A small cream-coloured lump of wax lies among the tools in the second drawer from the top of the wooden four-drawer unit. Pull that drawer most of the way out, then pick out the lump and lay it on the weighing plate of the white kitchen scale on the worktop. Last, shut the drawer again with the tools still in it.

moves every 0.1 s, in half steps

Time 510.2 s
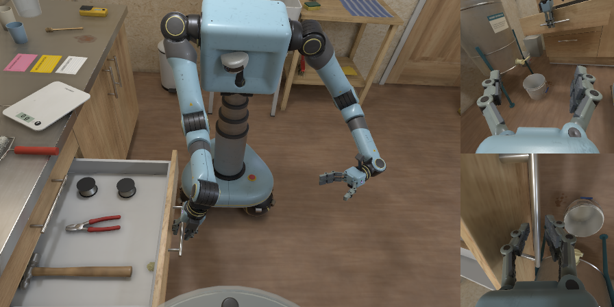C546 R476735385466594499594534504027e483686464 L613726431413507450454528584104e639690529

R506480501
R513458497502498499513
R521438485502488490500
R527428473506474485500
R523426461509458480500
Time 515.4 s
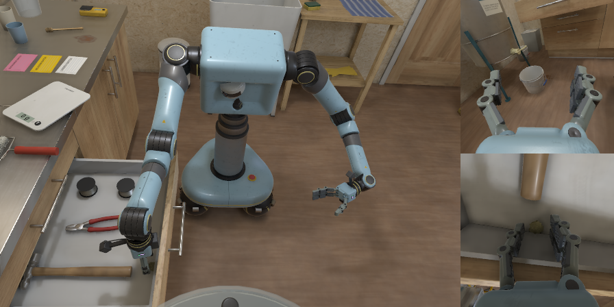C546 R453734357500600500476500597043e456685436 L612751431413507450454527584104e643712529

R517518499
R511518501
R506518501
R503516500
R500516500
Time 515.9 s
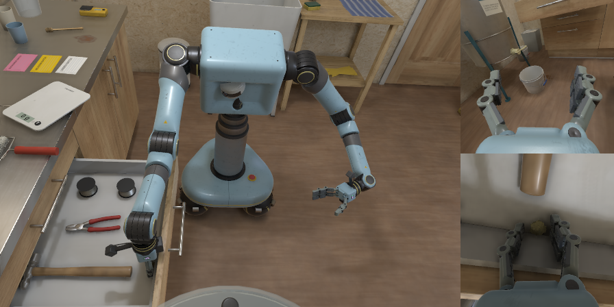C546 R455738357500600500476500597043e458686436 L612751431413507450454527584104e643712529

R500514500
R500510500
R500506500500500500497
hold
hold
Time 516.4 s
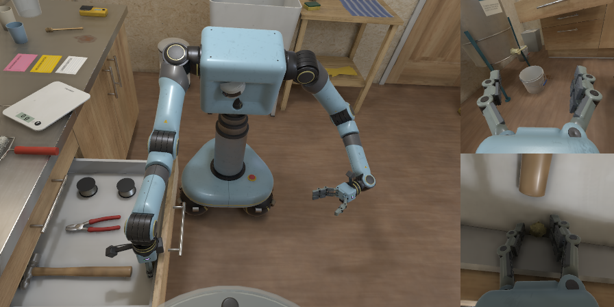C546 R455739357500600500476500597041e458686436 L612751431413507450454528584104e643712528

R500506500
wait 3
R500504500500498500481
hold
R500502500499500498500
hold
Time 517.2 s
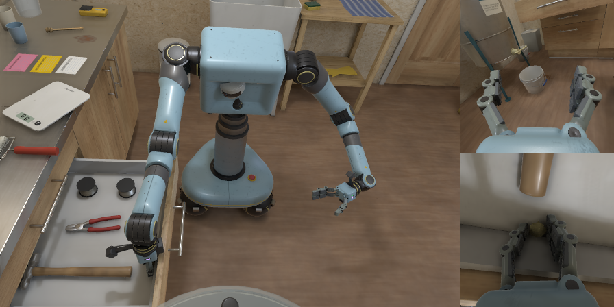C546 R455739357500600500476500597031e458686436 L612751431413507450454527584104e643712528

R500504500
hold
hold
hold
R493488501
R484474500
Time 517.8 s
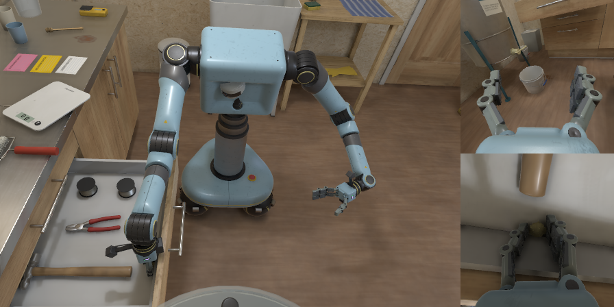C546 R455739357500600500476500597031e458686436 L612751431413507450454527584104e643712529

R471456506496502501500
R460450514491504502500
R447462530481510502500
R440474541474514503500
R450486543477512503500
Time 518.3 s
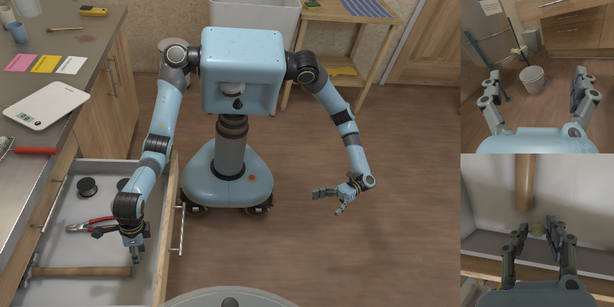C546 R446729360498599490481510598031e450699444 L612751431413507450454527584104e643712528

R466490531484508503500
R484496515491504502500
R494500505
R498500501
hold
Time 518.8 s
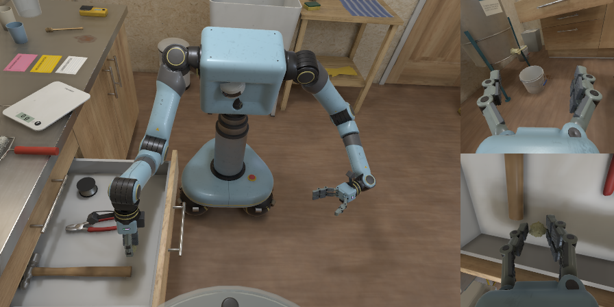C546 R439728365496598479485520597031e446705449 L612751431413507450454527584104e643712529

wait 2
R500496500 L500496500
R500488500e501488502 L500488500e497492500
R500476500e500474503 L500478500497500500500e496484501
R500464500e501460504 L500468500e493474501
R500460500e502454506 L500460500e493468501
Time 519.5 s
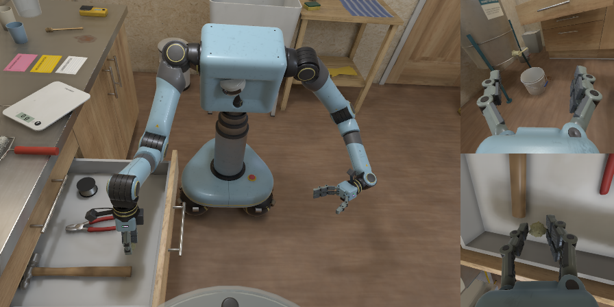C546 R439723365496598479485520597031e446700449 L612747431414506450454529584104e642709529

R500450500497500500500e502446506 L500450500e497460503
R500444503e501442504 L500444500e501454504
R500444503e503442503 L500446500e498456504
R500448500e504442502 L500450500e497458503
R500454500e504444502 L500456503e494460502
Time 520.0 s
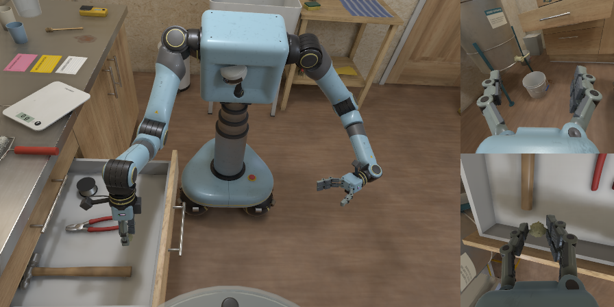C546 R439709365496598478485521597031e447685450 L612733430414506450454529584104e642698529

R500454500e503444503 L500456503e494460502
R500454500e503444503 L498454501e496460501
R500456500e503446503 L500456500e494462499
R500458500e503446503 L500458500e494462499
R501458502e503448503 L500458500e494462499
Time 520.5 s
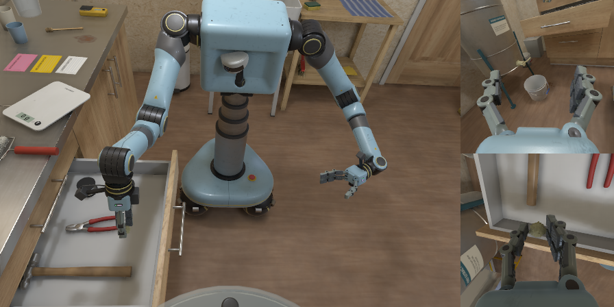C546 R439698365496598478485521597031e447671451 L612722431414506450454529584104e640688530

R500456503e503448503 L500456500e496460501
R498458501e503448503 L500458500e494460499
R500456500e503446503 L498456501e494460499
R501456502e503446503 L498456501e496458501
R501456502500500500500e503446503 L500456503e496458501
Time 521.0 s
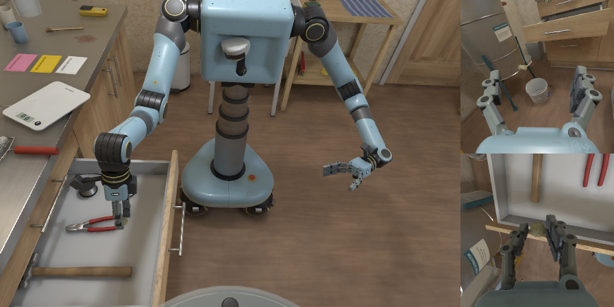C546 R439687365496598478485521597031e448657452 L612711431414506450454529584104e639677530

R500456500e501444502 L501454502e497458500
R500458500e501446502 L500456500e496458498
R498456501e501446502 L500456500e497458500
R500458503e503448503 L498458501e494460499
R500454500500500500500e501446502 L498454501e497456500
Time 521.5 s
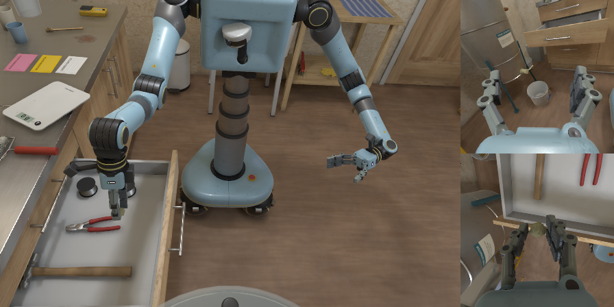C546 R439676365496598479485521597031e448644453 L612699431414506450454529584104e638666529

R501458502e503446500 L500456500e497458500
R500462500e501448502 L501462502e495460497
R500474503e501456504 L501472502503500500500e489466493
R498482501500500500500e501470502 L498482501e493478495
R498494501
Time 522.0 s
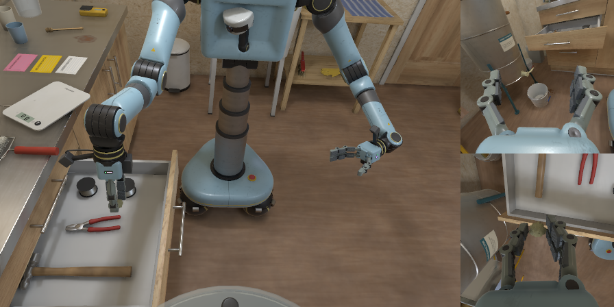C546 R439668365496598479485520597031e449632454 L612691431414507450454528584104e636657529

L500500500
hold
hold
hold
hold
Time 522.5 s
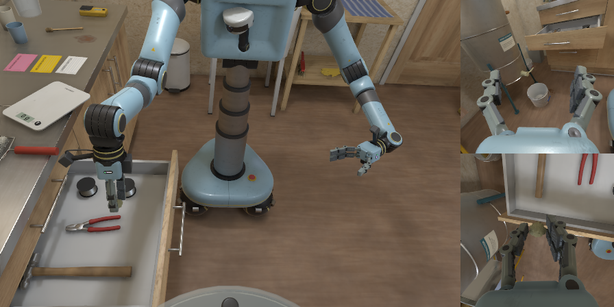C546 R439668365496598479485520597031e449632454 L612691431414507450454528584104e636657529

R500492500 L500492500
R500482500e502480499 L500484500e500486500
R501470502e503466500 L500472500e497474500
R501462502e501456502 L498462501e496464498
R500458503e501452502 L500456503e497460500
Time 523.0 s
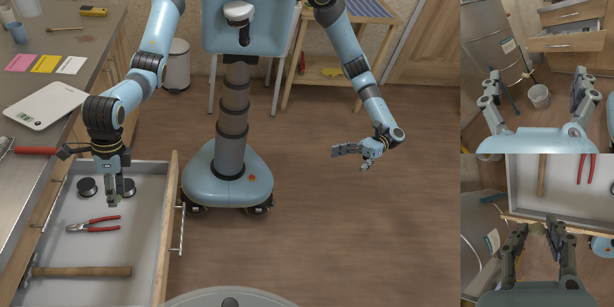C546 R439661365496598479485520597031e449626454 L612685431414507450454528584104e636652529

R500448500e500446500 L501448502e500454503
R500442500e502444499 L500444500e503452503
R500444500e502446499 L500446500e503454503
R498452501e500450500 L500452500e498458501
R498456501e501452502 L498456501e497458500
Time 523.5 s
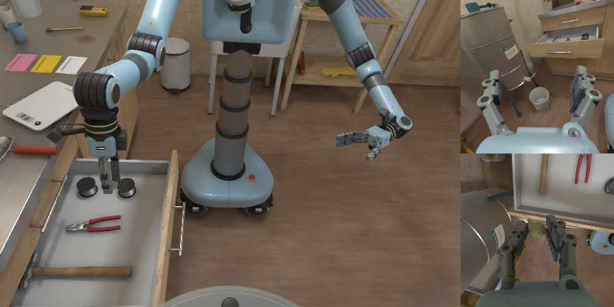C546 R439648365496598479485520597031e449612454 L612672431414507450454528584104e637640529

R498456501e501450502 L498456501498500501500e497458500
R500458500e501450502 L500456503e496458498
R500456500e501450502 L500456500e499456498
R501454502e501452502 L500454500e500456500
R501456502e501452502 L500456500e499456498
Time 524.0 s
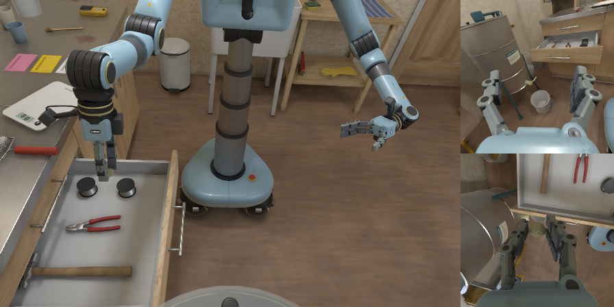C546 R439637365496598479485520597031e449600454 L612660431414506450453528584104e636629529

R500456503e501450502 L501456502e499456498
R498454501e500450500 L500454500e499454498
R498454501e500450500 L500454500e500454500
R500452500e502450499 L498452501e501454502
R500452500e502450499 L498454501e501454502
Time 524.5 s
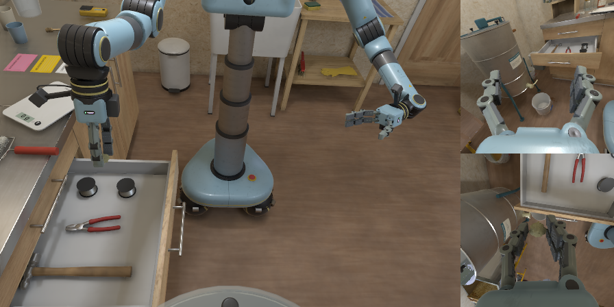C546 R439625365496598479485520597031e449587455 L612648431414506450453528584104e636617529

R500452500e502452499 L501454502e500454500
R500456500e500452500 L501454502e500456500
R501458502e500454500 L500456500e500456500
R501456502e500454500 L498456501e500456500
R500456503e500454500 L500456500e499456498
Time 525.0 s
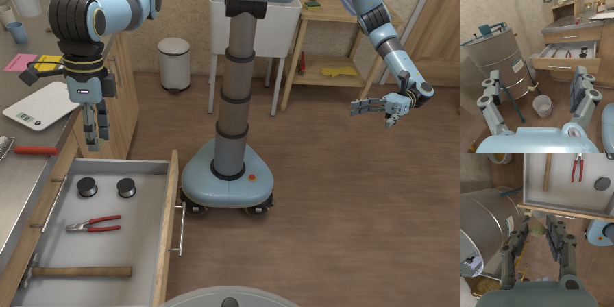C546 R439614365496598479485520597031e450575455 L612637431414506450453528584104e635606529

R498460501e500452500 L500460500e497456497
R498468501e501456502 L500468500e495460494
R500478500e500470500 L498478501e496472495
L498488501
R501496502
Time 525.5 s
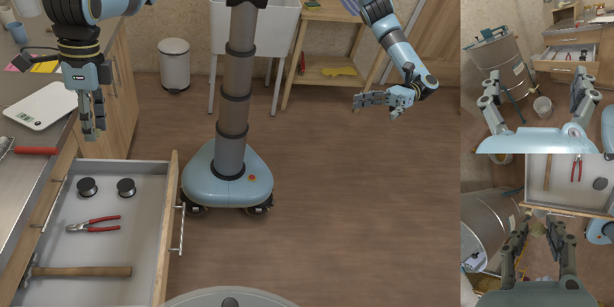C546 R439608365496598479485520597031e450566455 L612631431414506450453528584104e634598528

hold
hold
hold
R486508514502500499500
R471520531505500496500
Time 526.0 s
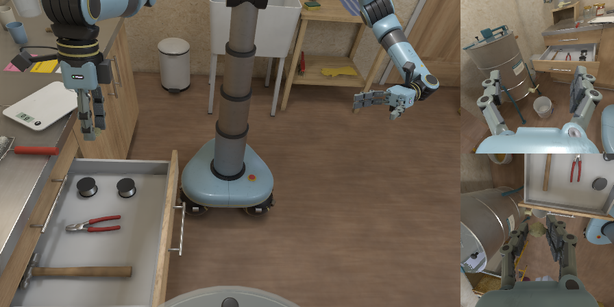C546 R439608366496598479485520597031e449568456 L612631431414506450453528584104e635598528

R450534553506498495500
R437544569507498492500 L498498501
R424552585507498492500
R419552591508496494500
R418552595508494494500
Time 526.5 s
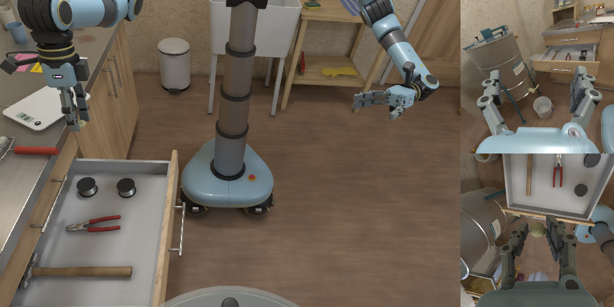C546 R423619384502599484485516598031e434582469 L612631431414506450454528584104e635598528

R417550598506494495500
R417550601506496498500
R420548601504496499500
R421548603504494499500
R422548604506494501500
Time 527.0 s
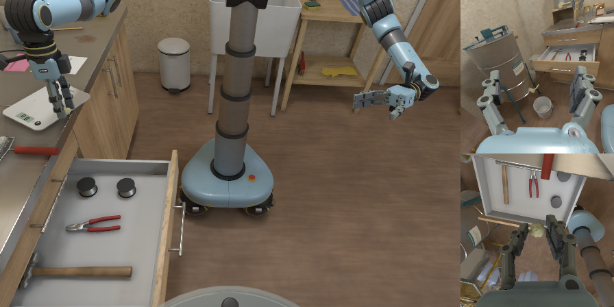C546 R402632410504599488481512597031e412589494 L612631431414506450454528584104e635598528

R424548603506496501500
R424548603506496501500
R425546605
R426544606506498501500
R426542609507498502500
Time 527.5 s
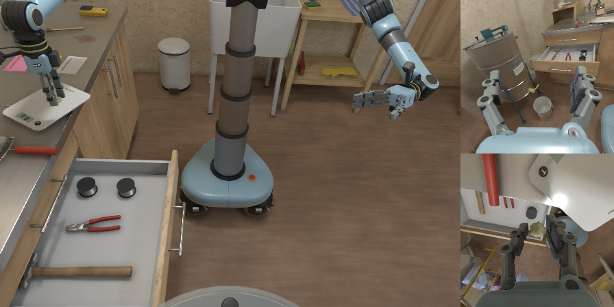C546 R380646440504600493477507597031e393581520 L612631431414506450454528584104e635598528

R428538608508498504500
R433532601508500504500
R439524590508500504500
R453518569507500502500
R468510546505498503500
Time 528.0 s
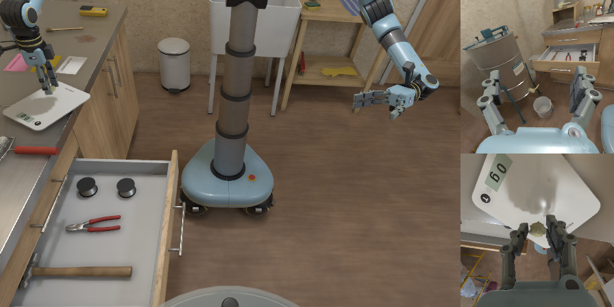C546 R366652461501600498477502597031e382563533 L612631431414506450454528584104e635598528

R483504524
hold
R500500500
hold
R500502500
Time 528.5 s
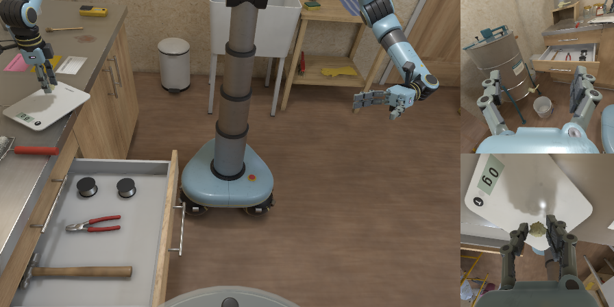C546 R364653464500600500476500597031e381561534 L612631431414506450453528584104e635598528

R496518498
R495536497
R495548497
R495546497
R497536497
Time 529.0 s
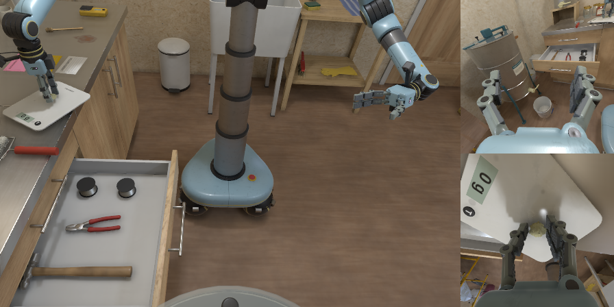C546 R363663463500600500476500597031e386573532 L612631431414506450453528584104e635598528

R499526498
R500514500
hold
hold
R500506500499500498517
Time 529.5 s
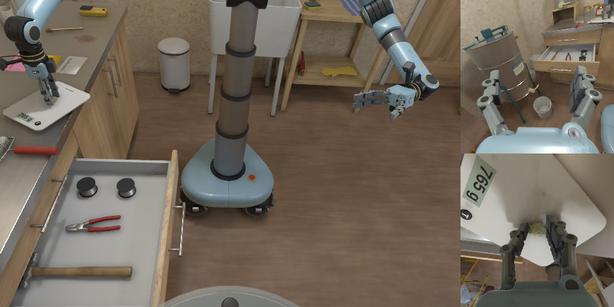C546 R363664463499600500476500597031e388576532 L612631431414506450453528584104e635598528

hold
hold
hold
R500502503
R500484503
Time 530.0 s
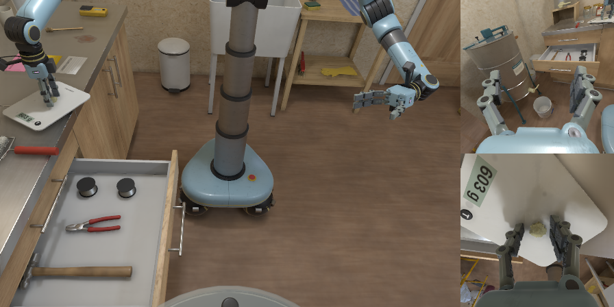C546 R363664463500600500476500597047e388576532 L612631431414506450453528584104e635598528

R501462502502502499490
R511436494502506499482
R530426483502510496500
R563446460502522493500
R593472437504534492500
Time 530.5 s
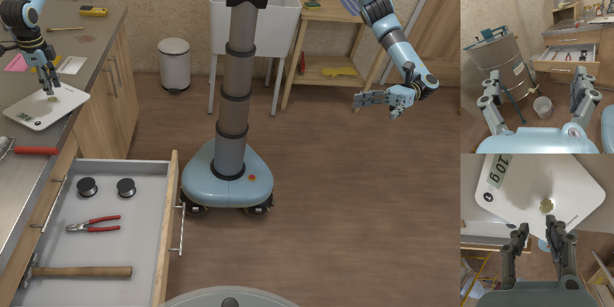C546 R371651458503600501487500599030e383566532 L612631431414506450453528584104e635598528

R609490422502542493500
R610494416502546496500
R607496416503548500500
R606496414503548503500
R603496414501550504500
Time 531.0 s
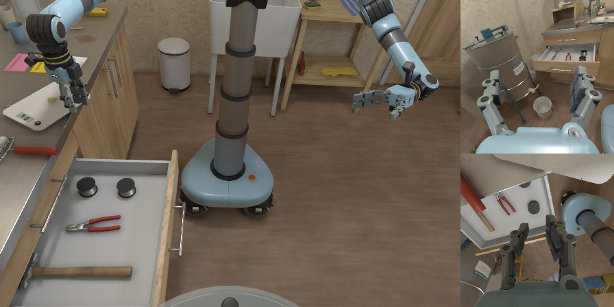C546 R396650438504600501524498597030e402590516 L612631431414506450453528584104e635598528

R604494416501552504500
R605492417501552504500
R606490422502550506500
R606490424502550509500
R609488427502550509500
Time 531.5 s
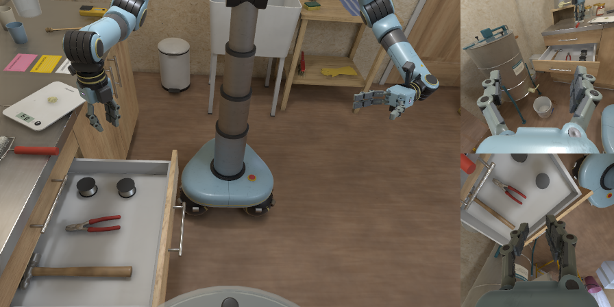C546 R426648415499600502568499573030e430601494 L612631431414506450453528584104e635598528

R611484431500550510500
R612480435502548512500
R615478438500548513500
R615476442499546514500
R616476447495544517500
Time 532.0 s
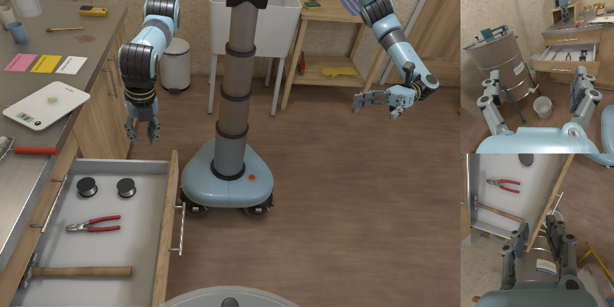C546 R456643398489599505592508538030e458595476 L612631431414506450453528584104e635598528

R616474450492542519500
R608474456491538520500
R595474462490534519500
R571480473491524515500
R546486483493516508500
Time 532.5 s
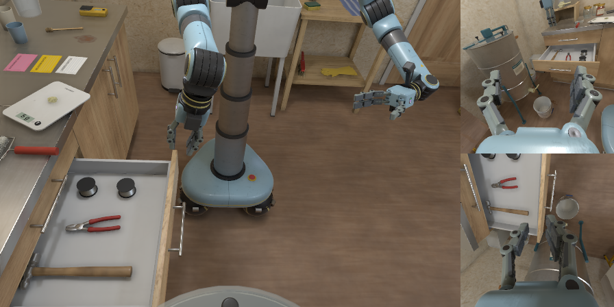C546 R479638389475597504596524511030e480581465 L612631431414506450453528584104e635598528

R522494492495508504500
hold
hold
hold
L500500500
R498506501 L500506500
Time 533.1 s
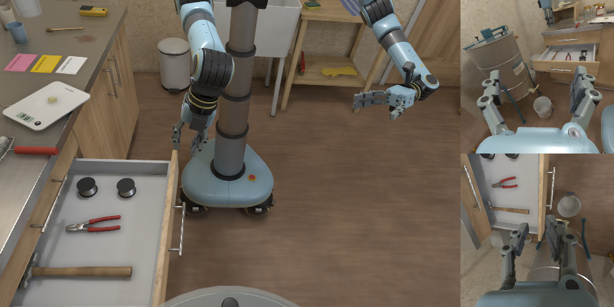C546 R482637388474596503596526507030e482579464 L612631431414506450453528584104e635598528

R500514500e499512498 L498514501e500514500
R500524500e499524498 L498522501e503524503
R500530500e499534498 L501530502e504532505
R500534500e499538498 L501536502e503536500
R498542501e499542498 L500544500e499542498
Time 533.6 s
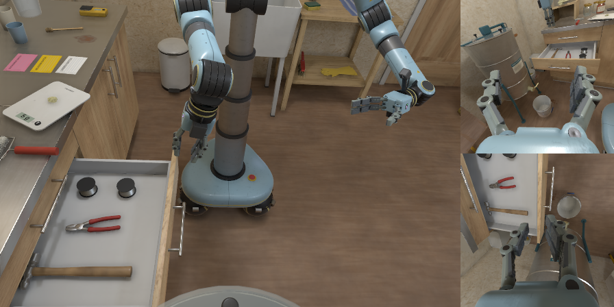C546 R482644388474596503596526507030e481585464 L612638431414506450453528584104e634604528

R498550501e499542498 L500550500e496544495
R498550501e499542498 L500548500e497542497
R500546500e499540498 L500544500e499542498
R500540500e499542498 L500540500e501540502
R498540501e500544500 L498540501e501542502
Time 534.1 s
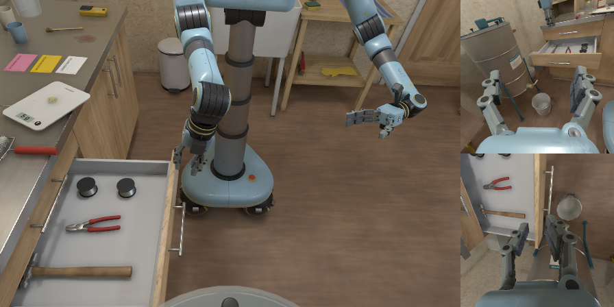C546 R482656387474596503596526507030e481596464 L612650431414506450453528584104e634615527

R498538501e500544500 L498538501e503540503
R500540503e500542500 L500540500502500499500e501540502
R501538502e502542499 L501540502e503540500
R501540502e502542499 L501538502e503540500
R500538500e499542498 L500538500e501540502
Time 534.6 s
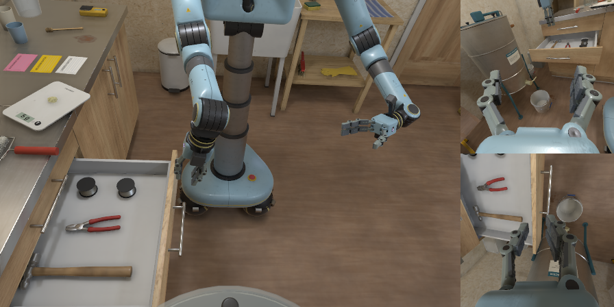C546 R482666388474596503596526507030e482607464 L612660431414507450454528584104e634625527

R500538500e499542498 L500538500e500540500
R500538500e499542498 L498538501e500540500
R498536501e500542500 L498536501e503538503
R498538501e499542498 L500536500e501540502
R498540501502500499500e499544498 L500538500e502540499
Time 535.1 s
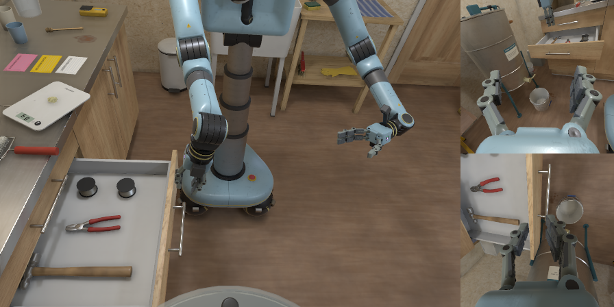C546 R482676388474596503596526507030e482618464 L612670431414507450454528584104e634635528

R500540500e502546499 L500540500e503542500
R500542500500500500500e502548499 L498544501e501544502
R501544502e503550500 L500544503e501544502
R500542503e501550502 L500542503e503542500
R498542501e500548500 L500542500e502542499
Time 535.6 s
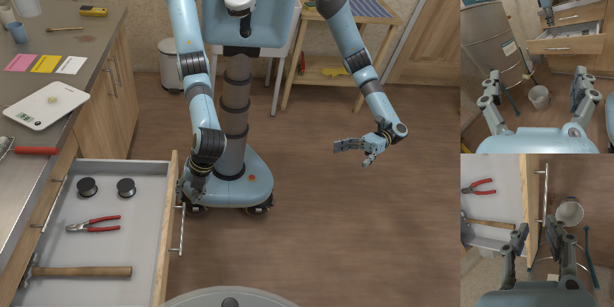C546 R482688388474596503596526507030e482631464 L612682431414507450454528584104e635646528

R500542500e502546499 L500542500e502542499
R500542500e502548499 L500540500e503542500
R500540500e503550500 L500540500e504542502
R501542502e503552500 L498542501e503542500
R501544502e503550500 L498542501e503542500
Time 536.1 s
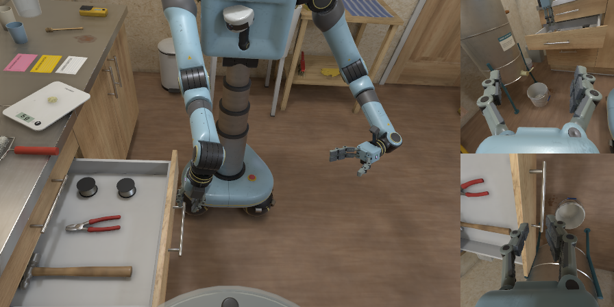C546 R482699388474596503596526507030e482643464 L612693431414507450454528584104e635657528

R500542503e502550499 L501540502e503540500
R498540501e502548499 L501540502e503540500
R500540500e502548499 L500540500e503540500
R500540500e502548499 L500540500e503542500
R500540500e502550499 L500540500e503542500
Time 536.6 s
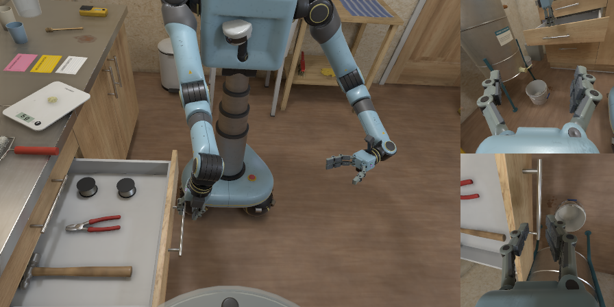C546 R482710388474596504596526507030e482656464 L612704431414507450454527584104e636668528

R498542501e502552499 L500542500e503542500
R498542501e503552500 L500542500e503542500
R500538500e503550500 L500536500e505540503
R500530500e504550499 L500530500e509536505
R500522500e504542499 L498522501e509528505
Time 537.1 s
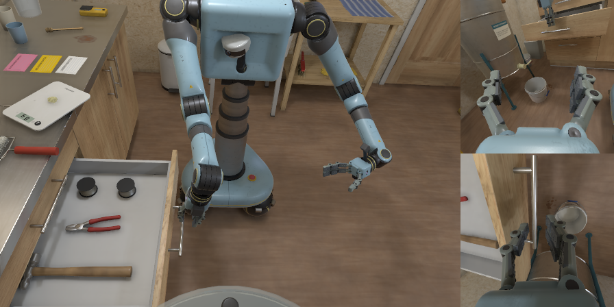C546 R482720388474597503596526507030e483669464 L612714431414507450454528584104e638678529

R500514500e502526499 L498514501e505518503
R500504500 L500504500
hold
hold
hold
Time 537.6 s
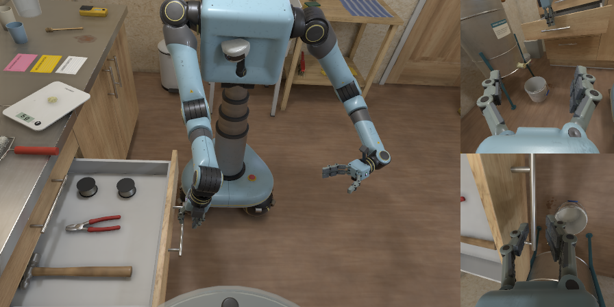C546 R482721387474596503596526507030e483672464 L612715431414507450454528584104e638680529

hold
R494508499498502504500
R487520500493502508500
R483534504493504511500
R478542508492504512500
